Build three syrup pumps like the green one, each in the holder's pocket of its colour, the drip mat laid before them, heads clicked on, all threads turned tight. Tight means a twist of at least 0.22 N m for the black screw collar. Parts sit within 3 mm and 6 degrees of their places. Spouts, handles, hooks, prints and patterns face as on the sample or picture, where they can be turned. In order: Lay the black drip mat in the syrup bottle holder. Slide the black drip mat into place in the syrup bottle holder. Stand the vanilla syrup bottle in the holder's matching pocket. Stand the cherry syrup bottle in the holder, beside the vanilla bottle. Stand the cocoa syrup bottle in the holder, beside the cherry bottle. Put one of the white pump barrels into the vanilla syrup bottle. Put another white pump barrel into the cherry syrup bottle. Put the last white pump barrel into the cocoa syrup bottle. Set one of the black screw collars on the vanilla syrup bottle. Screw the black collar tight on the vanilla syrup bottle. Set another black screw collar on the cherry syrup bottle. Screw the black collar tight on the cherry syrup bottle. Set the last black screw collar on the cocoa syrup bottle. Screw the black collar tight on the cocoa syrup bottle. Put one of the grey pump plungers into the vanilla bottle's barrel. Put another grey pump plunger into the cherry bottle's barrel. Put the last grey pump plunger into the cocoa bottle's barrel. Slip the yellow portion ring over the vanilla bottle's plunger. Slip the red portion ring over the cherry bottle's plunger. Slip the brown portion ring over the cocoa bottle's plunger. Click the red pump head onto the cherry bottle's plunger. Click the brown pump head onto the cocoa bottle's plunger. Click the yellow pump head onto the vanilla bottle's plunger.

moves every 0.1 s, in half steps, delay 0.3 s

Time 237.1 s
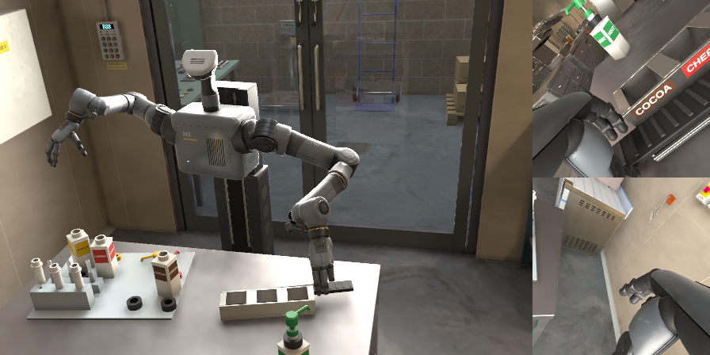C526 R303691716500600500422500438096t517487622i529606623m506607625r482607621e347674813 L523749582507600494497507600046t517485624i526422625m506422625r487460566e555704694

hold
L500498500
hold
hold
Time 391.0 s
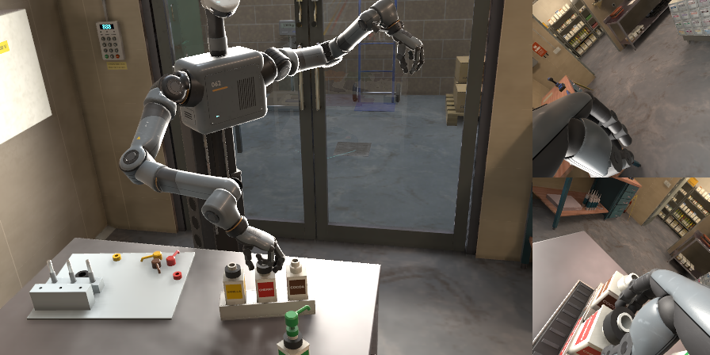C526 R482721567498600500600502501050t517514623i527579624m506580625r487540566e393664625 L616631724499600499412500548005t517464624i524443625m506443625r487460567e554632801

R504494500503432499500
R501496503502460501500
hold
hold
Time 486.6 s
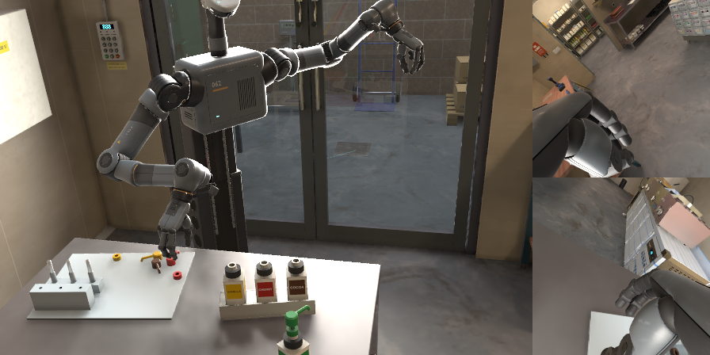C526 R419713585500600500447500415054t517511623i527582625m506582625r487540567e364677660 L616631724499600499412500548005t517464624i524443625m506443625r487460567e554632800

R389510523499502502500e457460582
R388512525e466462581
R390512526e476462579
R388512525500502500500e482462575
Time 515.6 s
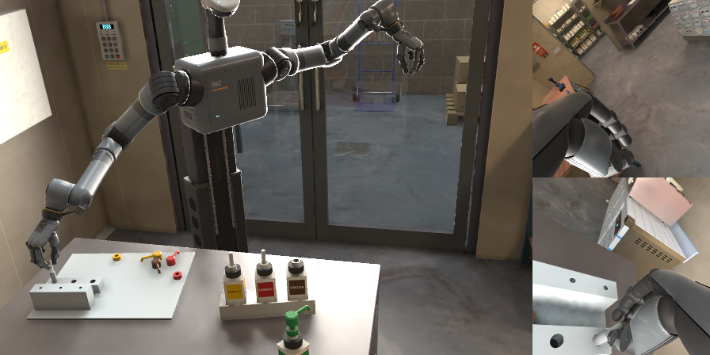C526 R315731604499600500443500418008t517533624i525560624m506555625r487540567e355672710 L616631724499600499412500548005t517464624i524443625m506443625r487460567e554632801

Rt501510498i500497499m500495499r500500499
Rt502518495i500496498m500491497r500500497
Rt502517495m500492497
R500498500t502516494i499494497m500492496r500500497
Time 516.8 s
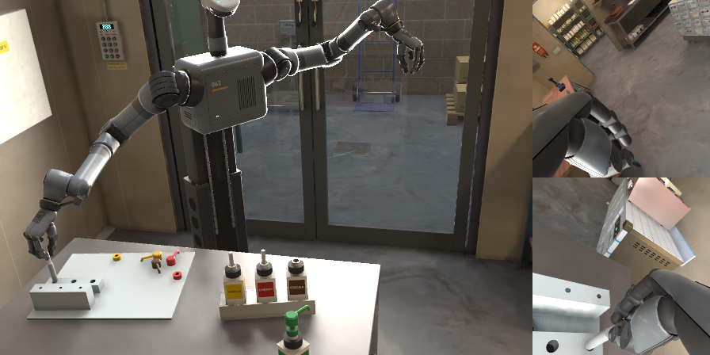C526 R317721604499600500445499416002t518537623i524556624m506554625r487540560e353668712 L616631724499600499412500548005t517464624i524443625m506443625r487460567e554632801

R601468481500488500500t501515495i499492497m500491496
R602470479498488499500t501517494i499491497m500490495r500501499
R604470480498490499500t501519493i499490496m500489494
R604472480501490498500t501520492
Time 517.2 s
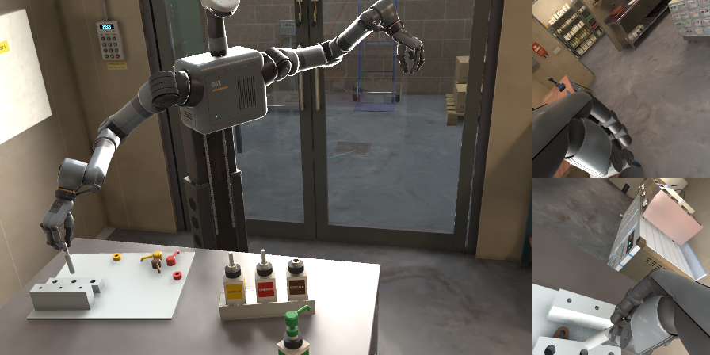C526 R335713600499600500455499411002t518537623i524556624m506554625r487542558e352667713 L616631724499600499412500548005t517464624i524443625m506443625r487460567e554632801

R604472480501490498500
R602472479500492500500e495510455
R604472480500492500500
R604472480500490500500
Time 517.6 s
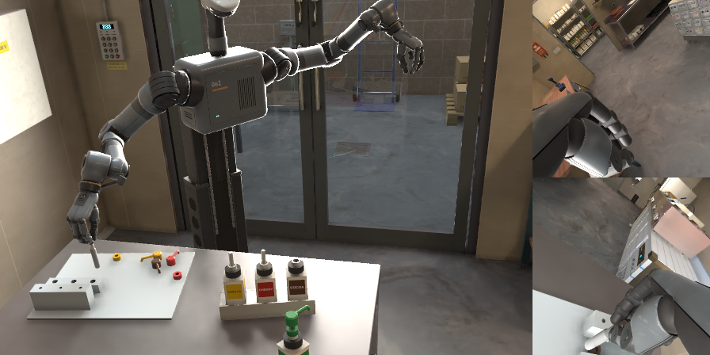C526 R357707596499600499462498407001t517537623i524555624m506554624r486542557e353670708 L616631724499600499412500548005t517464624i524443625m506443625r487460567e554632801

R604474480500492500500
R604474480500492500500
R604474480500492500500
R604474480501492498500e516510416
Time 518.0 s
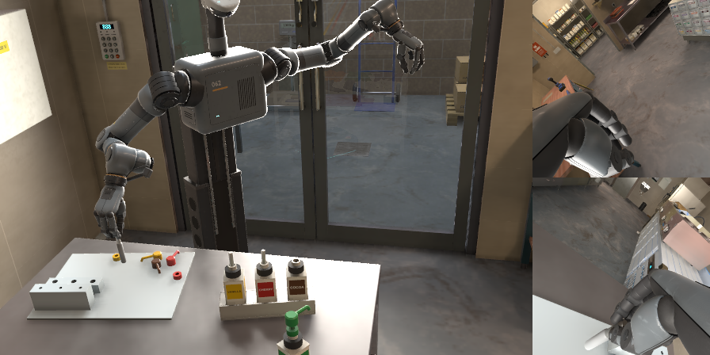C526 R380701592499600498469498405001t517537623i524555624m506554624r486542557e353673697 L616631724499600499412500548005t517464624i524443625m506443625r487460567e554632801

R604474480501492498500
R602476479498492499500
R604476480498492499500
R605476481500492500500
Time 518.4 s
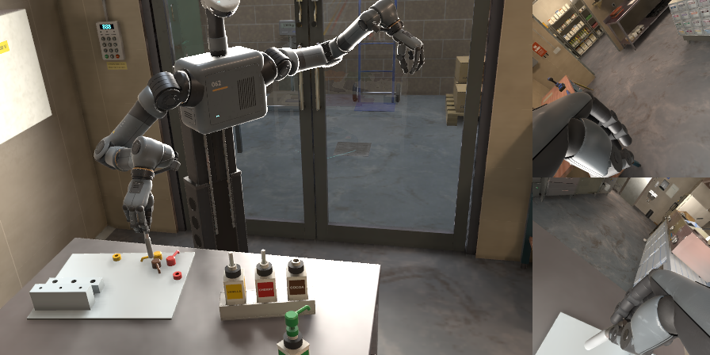C526 R402695587498600498474498404001t517537623i524555624m506554624r486542557e355676680 L616631724499600499412500548005t517464624i524443625m506443625r487460567e554632801

R604476480500490500500
R604478480500490500500
R604478480501492498500
R605478481499492497500
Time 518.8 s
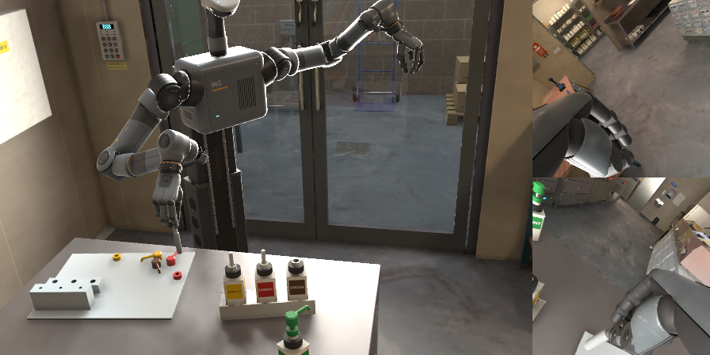C526 R425690583498600497479497402001t517537623i524555624m506554624r486542557e364677660 L616631724499600499412500548005t517464624i524443625m506443625r487460567e554632801

R605480481498490499500e575490434
R605482481498490499500e577486441
R605482481499492497500e580486449
R604482480501490498500
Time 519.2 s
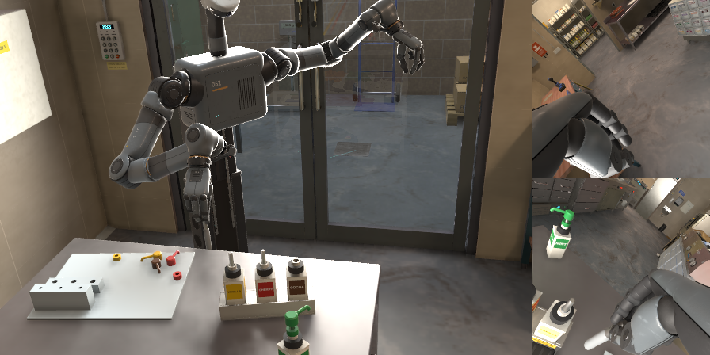C526 R447686579499600497485497401001t517537623i524555624m506554624r486542557e379677644 L616631724499600499412500548005t517464624i524443625m506443625r487460567e554632801

R605484481500490500500t501519493m500488494
R605486481498490499500
R605490481498488499500
R603494482499486497500
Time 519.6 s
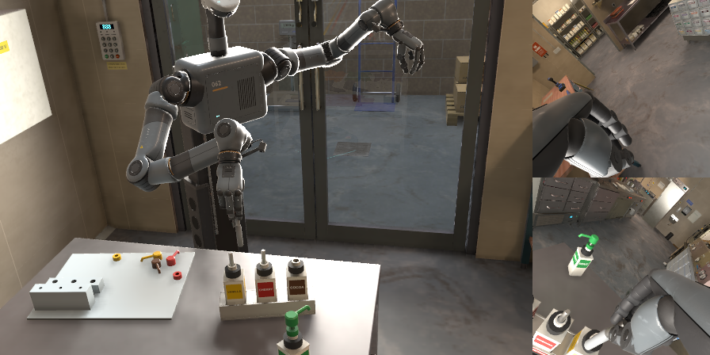C526 R470682574499600497492497400001t517537623i524555624m506554624r486542557e397674632 L616631724499600499412500548005t517464624i524443625m506443625r487460567e554632801

R594502483499484497500
R578510485499484497500
R551516491499486497500
R526520496497488497500
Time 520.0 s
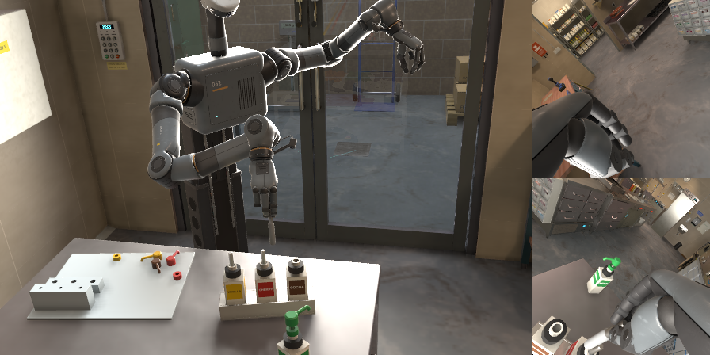C526 R493680570499600497501497400001t517537623i524555624m506553625r486542557e415669626 L616631724499600499412500548005t517464624i524443625m506443625r487460567e554632801

R507514499498492499500t501516494i499492497m500490494
Rt501513496i500494498m500491495
R498500499
hold
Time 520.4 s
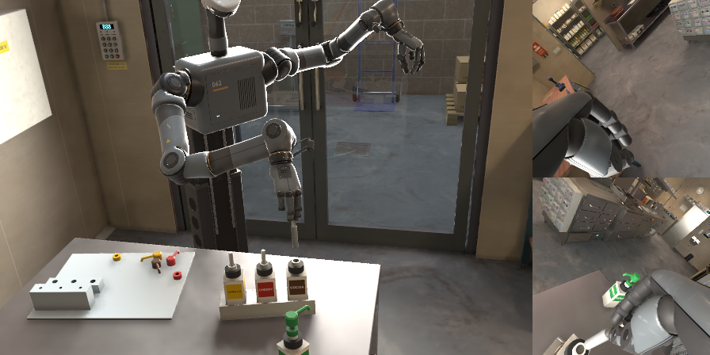C526 R505683568500600496511496401001t517537623i524555624m506553625r486542557e423667625 L616631724499600499412500548005t517464624i524443625m506443625r487460567e554632801

R501504498
R501518498503500499500
R499536497504500500500
R499540497e494506504
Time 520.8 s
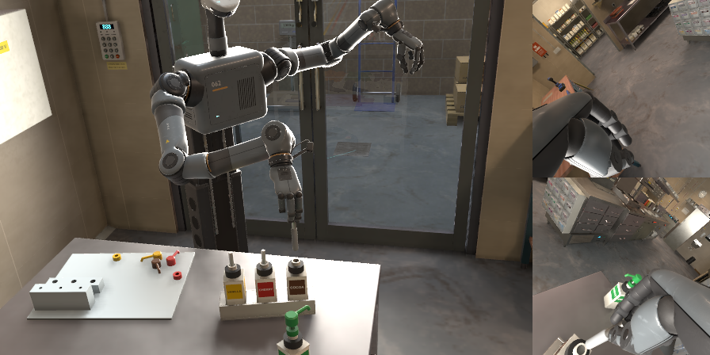C526 R505684568500600495512496401002t517536624i524556624m506553624r486542557e422667625 L616631724499600499412500548005t517464624i524443625m506443625r487460567e554632801

R499534497
R498524499
R499520502
R502524501
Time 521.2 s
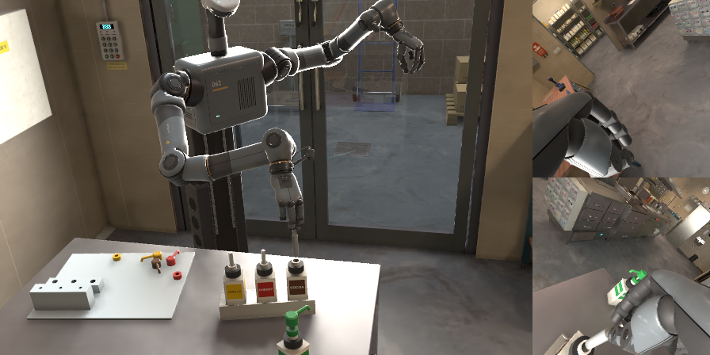C526 R505690567500600498512498401002t517536624i524556624m506553624r486542557e422668626 L616631724499600499412500548005t517464624i524443625m506443625r487460567e554632801

R500536500t500515495
R497548501502500501500t500517494i499492497m500490494
R498558499t501519493i499491497m500489494
R499562497t501520492m500488493
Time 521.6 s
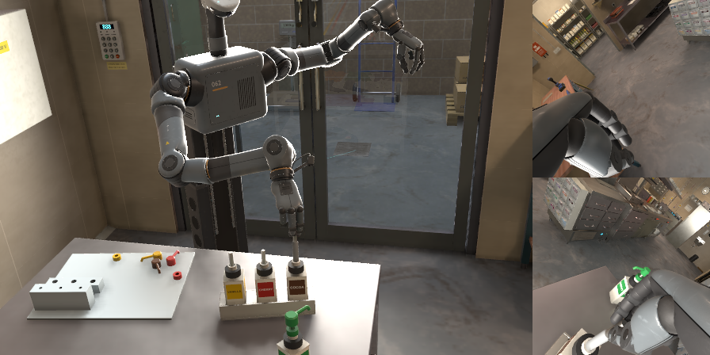C526 R505695567500600497512497401002t518536624i524556624m506553624r486542557e421670627 L616631724499600499412500548005t517464624i524443625m506443625r487460567e554632801

R500560500
R499552502i499491496
R499538502
R500524500
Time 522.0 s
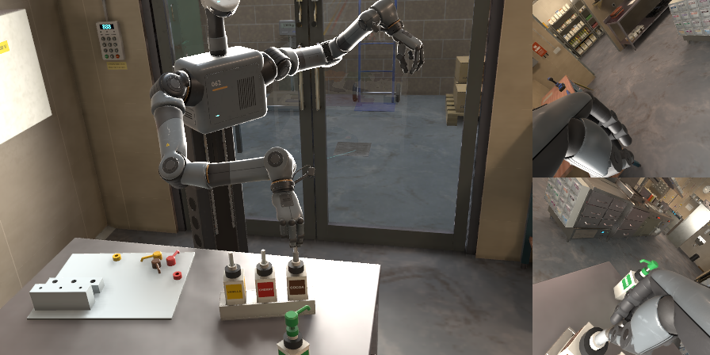C526 R505704567500600497512497401001t517537624i524555625m506553624r486542557e421672629 L616631724499600499412500548005t517464624i524443625m506443625r487460567e554632801

R500514500
hold
hold
R500508500t500515495i500494498m500491496
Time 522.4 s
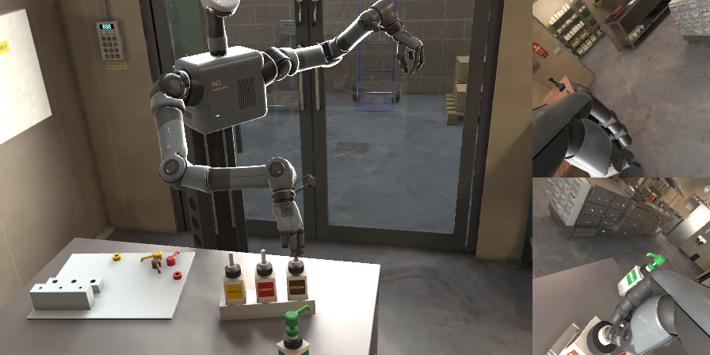C526 R505710567500600497512497401001t517537623i524555624m506553624r486542557e420674631 L616631724499600499412500548005t517464624i524443625m506443625r487460567e554632801

R500502500t500505499i500498500m500497499
R500500500t500499500i500501500m500501500
R500496500t500499500
R500476500t500499499i500502499m500502499e498490490
R500454500t500498500i500502500m500502500
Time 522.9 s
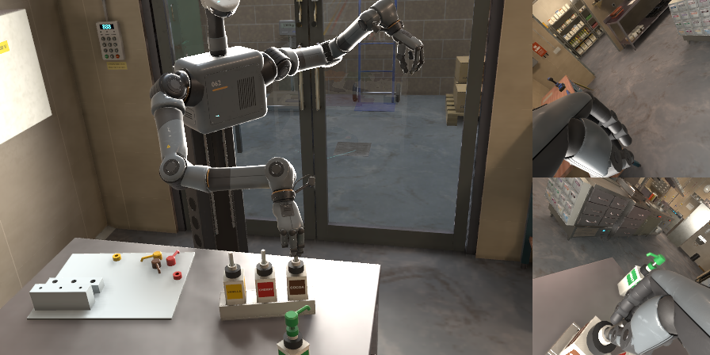C526 R505710567500600497512498401002t517536624i524556625m506554624r486542557e420674631 L616631724499600499412500548005t517464624i524443625m506443625r487460567e554632801

R500448500t500495500i501506500m500507500r500499502
R499462502t500493500i501508500m500510500r500499505
R498480499m500509500r500498506
Ri500504500r500499506
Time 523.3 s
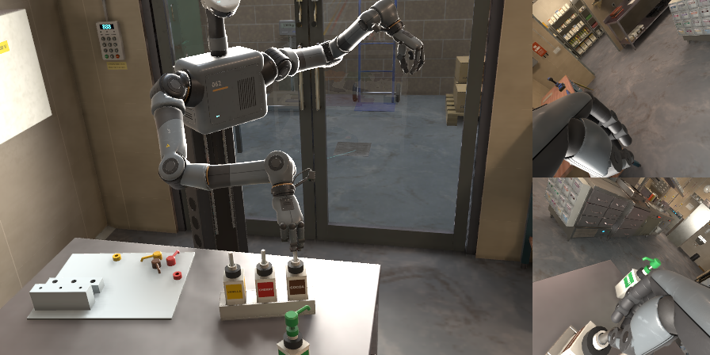C526 R505704567500600498512498401007t517534623i525558624m506556624r486542557e420672629 L616631724499600499412500548005t517464624i524443625m506443625r487460567e554632801

R500500500r500499505
Rt499500500
Rr500500502
hold
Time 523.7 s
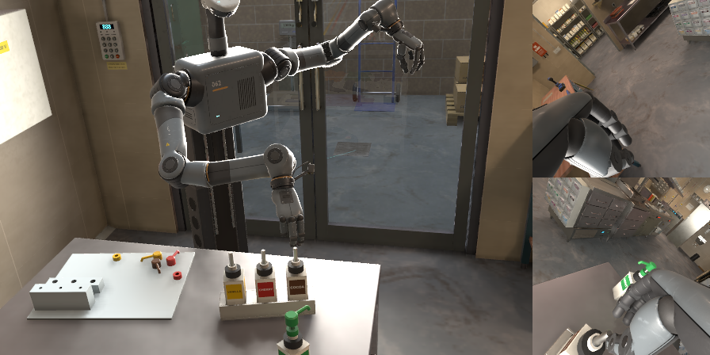C526 R505700567500600498512498401022t517527623i525566624m506566624r487540564e421671628 L616631724499600499412500548005t517464624i524443625m506443625r487460567e554632801

Rr500500501
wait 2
L500498500
Re497492501 L500490500e500490500
R499500502e497484503 L500480500e500480500
Re498478506 L498472499e500472500
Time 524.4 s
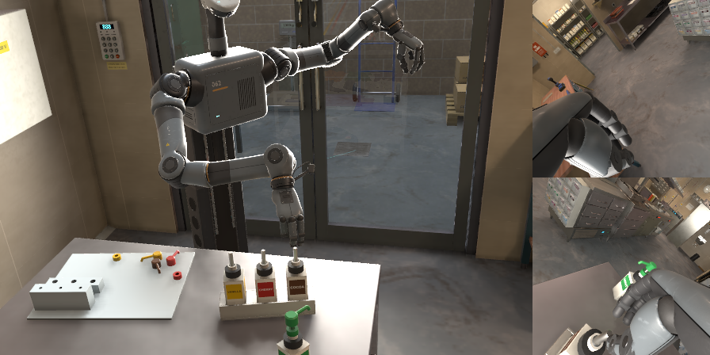C526 R505700567500600498512498401022t516527623i525566624m506566624r487540567e421671628 L616631724499600499412500548005t517464624i524443625m506443625r487460567e554632801

Re497476507 L497468501e500468500
R498502499e499474508 L499466502e499466502
Re499474508 L500468500e500466500
Re500476506 L500470500e500470500
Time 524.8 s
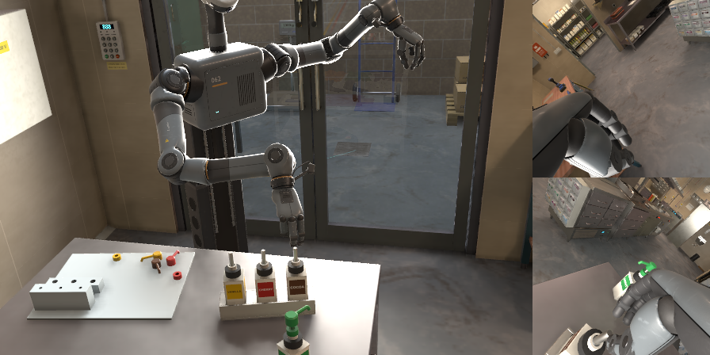C526 R505700567499600498512498401022t516527623i525566624m506566624r487540567e420668629 L616626724499600499412500548005t517464624i524443625m506443625r487460567e554628800

R500500500e500482504 L500476500e500476500
R500498500e499488502 L500486500e500484500
L500494500
hold
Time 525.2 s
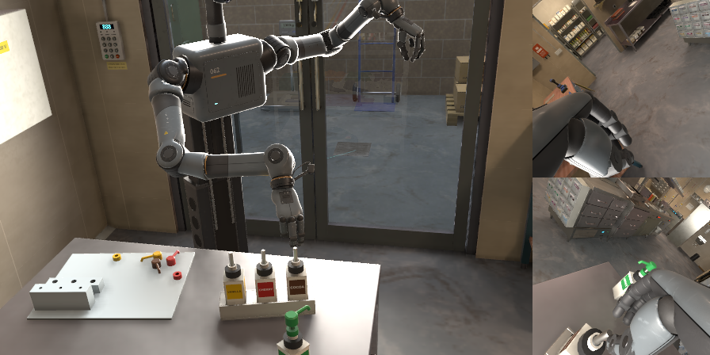C526 R505700567499600498512498401022t516527623i525566624m506566624r487540567e420663630 L616619724499600499412500548005t517464624i524443625m506443625r487460567e554621800

hold
hold
R492494503500510500500t500495500i500505500m500505500
R482492508500522500500t500490500i501510500m500510500
R458496522500530500500
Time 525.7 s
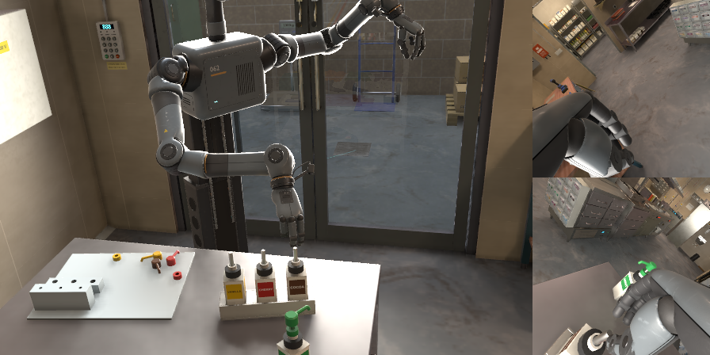C526 R505700567500600498512498401022t516527623i525566624m506566624r487540567e420661631 L616618724499600499412500548005t517464624i524443625m506443625r487460567e554619801

R434502533500536500500
R413512542500536500500
R403518546502532501500
R399524549502528501500e428528537
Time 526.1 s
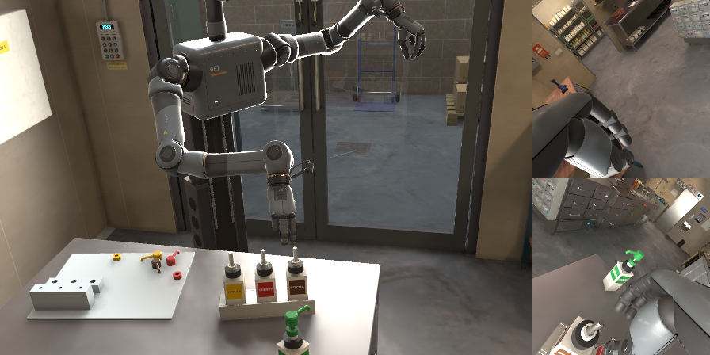C526 R499699571499600498496498400040t516519623i526575624m506575624r487540567e419663632 L617618724499600499412500548005t517464624i524443625m506443625r487460567e554619801

R399526549502526501500e425524540
R398528548501524503500e422522546
R399528549501522503500e425518551
R401528550500522500500e425512555
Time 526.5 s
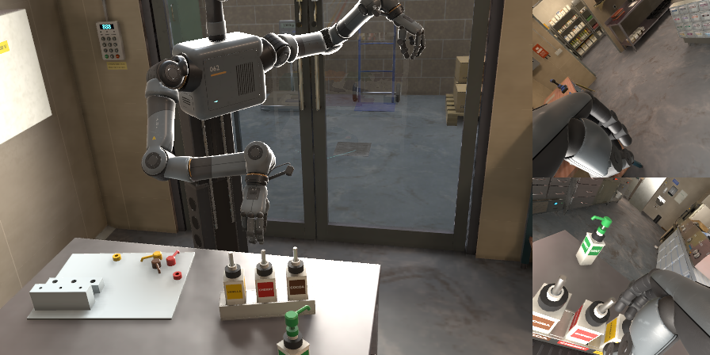C526 R478703581499600498473498404042t516517623i526576624m506576624r487540567e406670640 L616618724499600499412500548005t517464624i524443625m506443625r487460567e554619801

R401530550500522500500e423506559
R400530547502520501500
R402530548502518501500
R402532548502518501500
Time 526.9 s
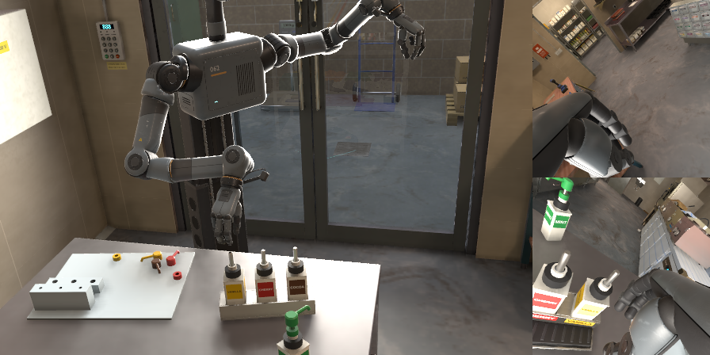C526 R457709591499600498457498410042t516517623i526576624m506576624r487540567e389674651 L616618724499600499412500548005t517464624i524443625m506443625r487460567e554619800

R402532548501520503500e431482567
R403532546499520502500e434474566
R403532546500518500500e437470569
R402534548502518501500e442466571
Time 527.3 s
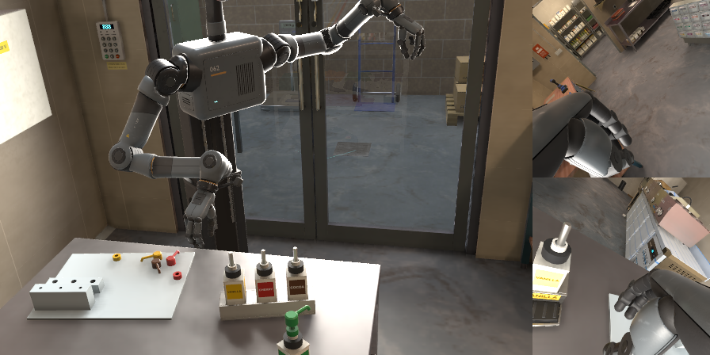C526 R436716602499600499445499417042t516517623i526576624m506576624r487540567e373673665 L616618724499600499412500548005t517464624i524443625m506443625r487460567e554619801

R404532549500520500500e449462570
R404532549500520500500e454458570
R402532548500520500500e459454567
R403532546499520502500e467454564
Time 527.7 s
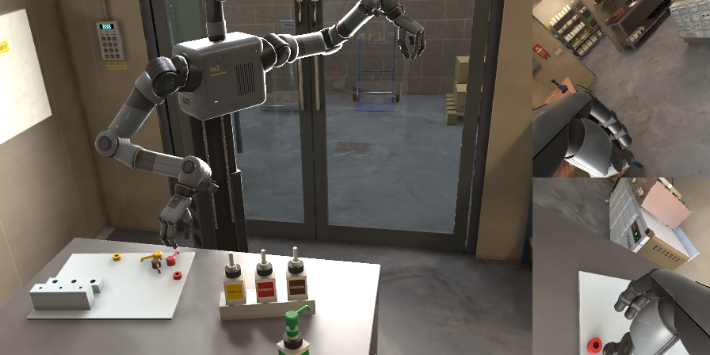C526 R414723612499600499434498425042t516517623i526576624m506576624r487540567e359667680 L616618724499600499412500548005t517464624i524443625m506443625r487460567e554619800

R402534548501520503500e474456563
R404536549502522501500e480458559
R404536549500524500500e485460557
R403534546500524500500e491464553
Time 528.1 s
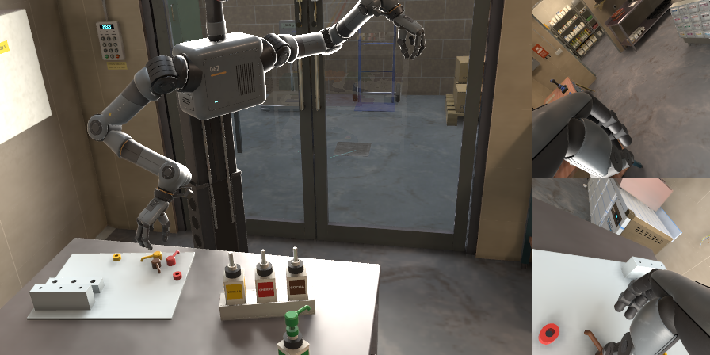C526 R393729622499600499423498436042t516517623i526576624m506576624r487540567e350657695 L616618724499600499412500548005t517464624i524443625m506443625r487460567e554619800

R403536546500526500500e497470549
R406536548500530500500e502478542
R412534546500534500500e506488537
R432528534500534500500e509500525
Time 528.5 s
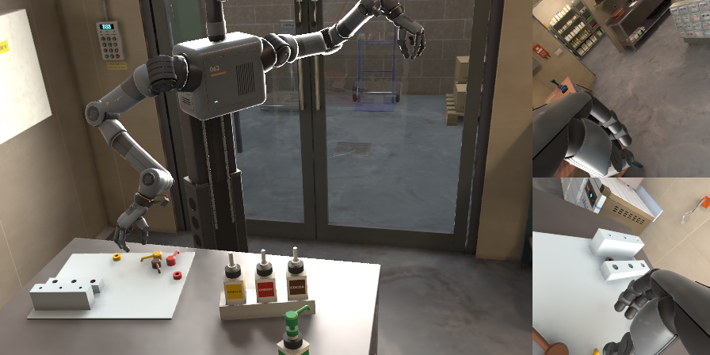C526 R372737633499600500413499450042t516517623i526576624m506576624r487540567e346648707 L616618724499600499412500548005t517464624i524443625m506443625r487460567e554619800

R453520524500530500500
R476512512499522502500
R490506504499516502500
hold
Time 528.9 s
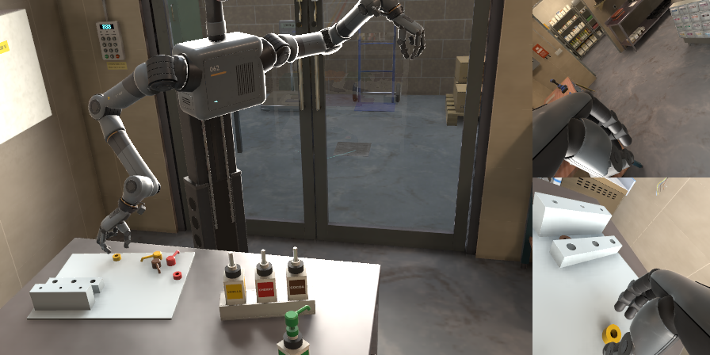C526 R356743641499600500404499472042t516517623i526576624m506576624r487540567e347645715 L616618724499600499412500548005t517464624i524443625m506443625r487460567e554619801

R500500500
hold
hold
R500520500502500501500
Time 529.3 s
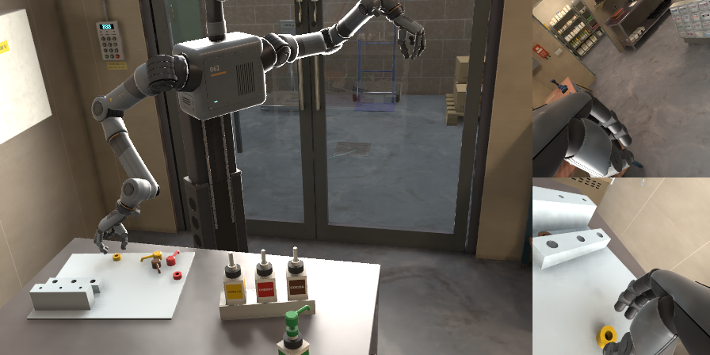C526 R353745642499600499402499482042t516517623i526576624m506576624r487540567e349647716 L616618724499600499412500548005t517464624i524443625m506443625r487460567e554619801

R500540500
R500540500
R500530500
R500518500
R499506502
